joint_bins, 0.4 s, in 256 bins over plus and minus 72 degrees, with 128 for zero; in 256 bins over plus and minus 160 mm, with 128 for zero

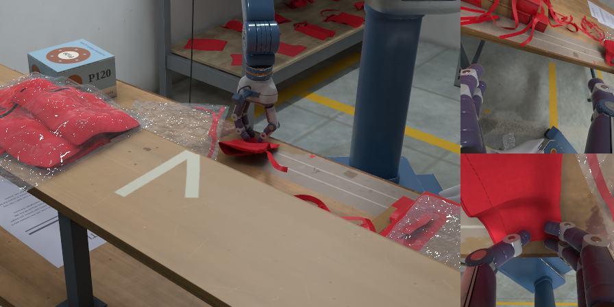R joints 136 48 93 -51 -43 134, 495 -475 777, -1 -2 -100, -64 -77 2, 15, tips 0 -17 145, 12 15 145, -12 16 146. L joints 135 -5 101 99 -45 -25, 640 38 912, 43 -70 -57, -66 -68 33, 126, tips 0 75 145, 12 -74 147, -12 -74 147. Torso joints 636. Camera 2009 -675 1598, -87 8 -49, 9 100 2

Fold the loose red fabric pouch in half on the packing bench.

128 128 128 128 128 128 43 128 127 128 128 130 130 128 128 128 128 128 128 128 128 128 255 128 128 128 128 128 128 128 128 128 128
